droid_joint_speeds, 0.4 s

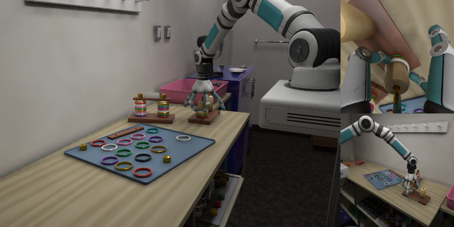R joints 40 54 80 0 46 -134, 544 -405 63, 0 -1 -100, -7 100 -1, 58, tips 0 -37 138, 99 -32 139, 22 29 137, -22 30 137, -99 -32 140. Torso joints 741. Base. Camera 36 965 443, 43 -86 -27, -89 -45 0

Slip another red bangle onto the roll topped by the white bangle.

[-0.06, -0.39, 0.19, 0.00, 0.20, 0.06, 0.61, 0.000, -0.004, 0.005, 0.021, -0.008, -0.013, 0.002, 0.004, 0.007, -0.003, 0.003, 0.003, -0.025, -0.008, -0.019, 0.000, 0.000, 0.000, 0.000]
